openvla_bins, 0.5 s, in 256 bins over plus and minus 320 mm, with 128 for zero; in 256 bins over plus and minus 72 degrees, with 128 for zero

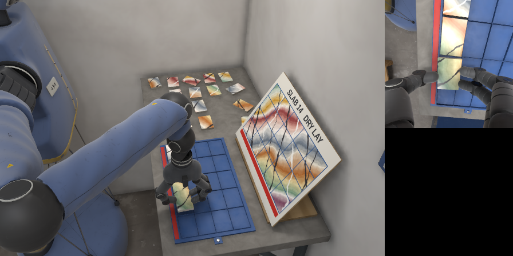R -28 224 1155, 1 74 67, 98 -15 16, 41, tips 0 -33 159, 15 31 161, -15 31 161. Base. Camera 1810, -1 -75 -66

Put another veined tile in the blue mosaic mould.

128 130 129 128 131 131 44 128 128 128 128 128 128 128 128 128 128 128 128
